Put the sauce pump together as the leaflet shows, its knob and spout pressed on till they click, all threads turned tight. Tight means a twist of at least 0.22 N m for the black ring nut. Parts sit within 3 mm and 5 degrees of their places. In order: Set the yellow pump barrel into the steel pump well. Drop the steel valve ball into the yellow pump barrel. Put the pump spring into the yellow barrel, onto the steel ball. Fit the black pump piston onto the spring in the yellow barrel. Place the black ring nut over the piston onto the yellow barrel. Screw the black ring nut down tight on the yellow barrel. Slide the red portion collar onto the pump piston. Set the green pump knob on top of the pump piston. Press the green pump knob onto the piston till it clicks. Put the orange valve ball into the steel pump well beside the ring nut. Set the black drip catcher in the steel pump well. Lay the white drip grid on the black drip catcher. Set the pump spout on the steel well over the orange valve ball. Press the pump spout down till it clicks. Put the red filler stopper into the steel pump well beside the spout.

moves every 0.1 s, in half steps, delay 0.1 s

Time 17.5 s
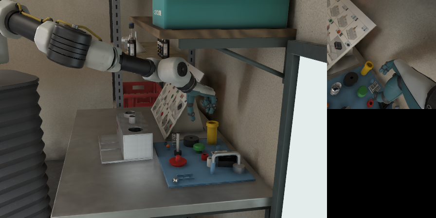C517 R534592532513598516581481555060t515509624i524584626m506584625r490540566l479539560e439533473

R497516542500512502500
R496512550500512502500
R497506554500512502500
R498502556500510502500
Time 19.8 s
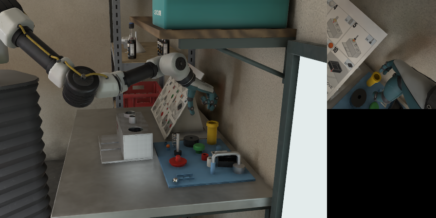C517 R539593553507599510591489541060t515509624i524584626m506584625r490540566l479539560e441559504

R548528524484500512500
R533532520486500509500
R514530509489502506500
R502524502
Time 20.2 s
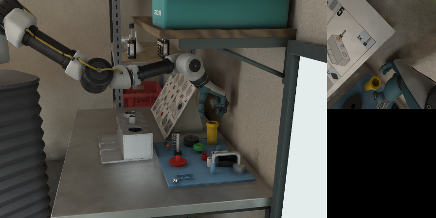C517 R547600557500600500591500541060t515509624i524584626m506584625r490540566l479539560e447555525

R496512499
hold
hold
R498498498
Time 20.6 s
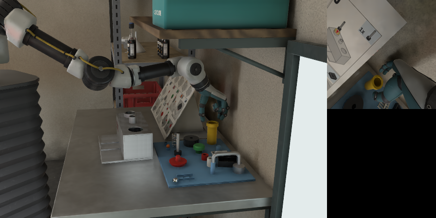C517 R547602556500600499591501541060t515509624i524584626m506584625r490540566l479539560e447555527

R500510498
R501522496t500506500i500496500m500495500
R501526496
R499518496502500498500i500496500m500495500
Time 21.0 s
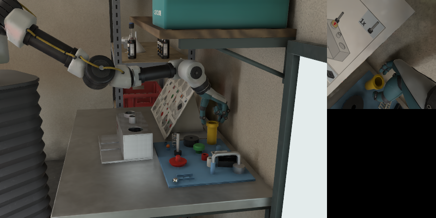C517 R548607556500600499591501541053t515513624i524582626m506581625r490540566l479539560e447554528

R496508499t500504500i500495500m500495500
Rt500504500i500495500m500495500
Ri500495500m500495500
Rt500504500i500494500m500495500
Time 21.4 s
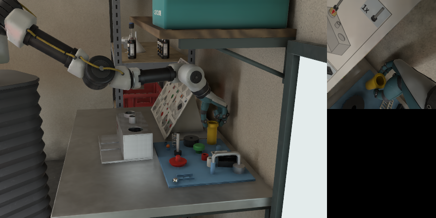C517 R548608556501600500591499541043t515518624i524576626m506575625r490540566l479539560e447554528

Rt500504500i500494500m500495500
Rt500499500i500499500m500495500
Rt500501500i500498500m500499500
Rt500510499i499495499m500497499r500500499l500500499
Rt501519497i499491498m500494498r500500497l500500497
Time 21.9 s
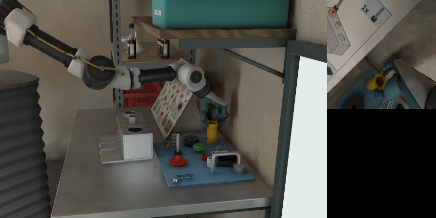C517 R548608556501600500591499541040t515517625i524573626m506572625r490540566l479539560e447554528

Rt501517497l501500497
Rt501517497i499490498m500492498r500500497
Rr500500497l501501497
Rt502517496
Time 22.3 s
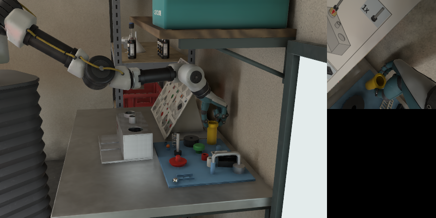C517 R548608556501600500591499541038t515519625i524573626m507571625r490540563l479539557e447554528

Rr500500497
Rr500500497l500500498
hold
Rr500501497l500500498
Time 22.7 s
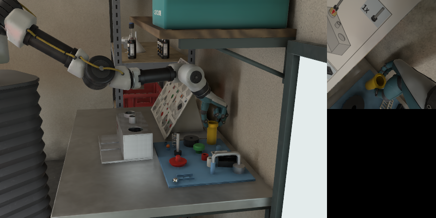C517 R548608556501600500591499541038t515519624i524573626m507571625r490540559l479540553e447554528

R494484499
R494466499
R484450491500504500500r499501499l500501499
R467444479500512500500
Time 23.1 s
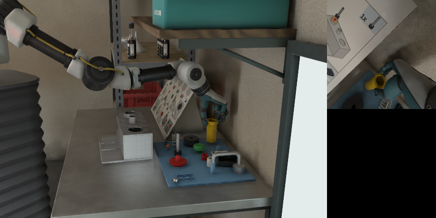C517 R547603555501600500592499540038t515519624i524573626m507571625r490541557l479540552e446556525

R450446468500518500500t502520496i499489498m499491497r499501499
R433454463500524500500t502522495i499488497m499490496r500502499l500501499
R416462463500528500500i499487497
R402472474500526502500t502523495
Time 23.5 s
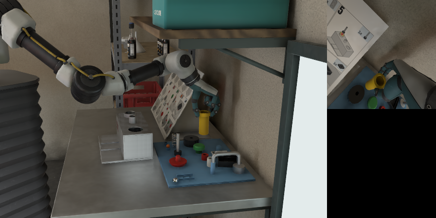C517 R532594547501600500597499523037t515519624i524572625m506571625r490543556l478542551e440561505

R394476492500522502500
R396482520500510502500
R399486544500498502500
R407484561500486502500
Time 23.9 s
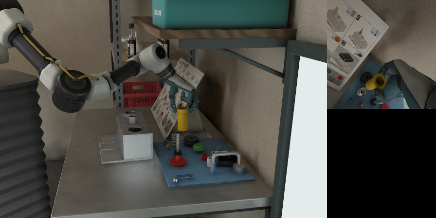C517 R511591552501600500598499518037t515519624i524572625m506571625r490543556l478542551e433562490

R412480566500480502500
R411470562500476502500
R407464555500474502500
R405456545500472500500
